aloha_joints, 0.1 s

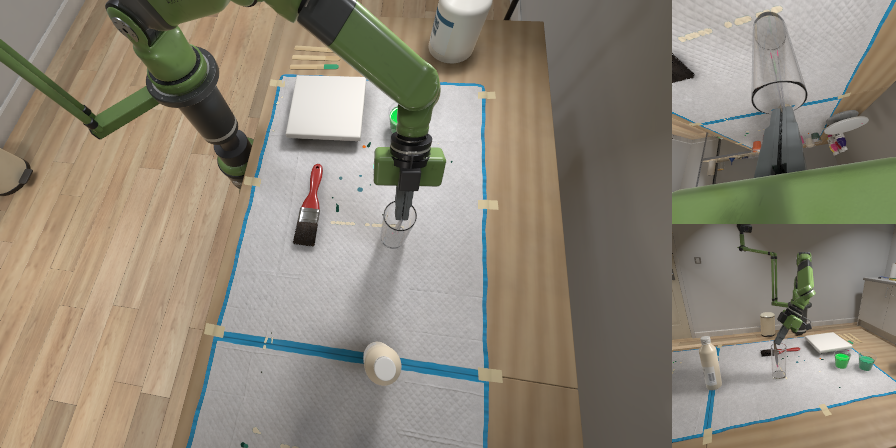R joints -27 60 60 -54 62 72, 583 169 912, 40 -34 -85, 65 76 0, 1. Camera 692 -13 1466, -30 13 -94, 60 80 -8
[-0.472, 1.046, 1.043, -0.946, 1.087, 1.251, 0.01]

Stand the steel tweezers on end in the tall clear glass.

[-0.472, 1.075, 1.051, -0.951, 1.050, 1.292, 0.00]
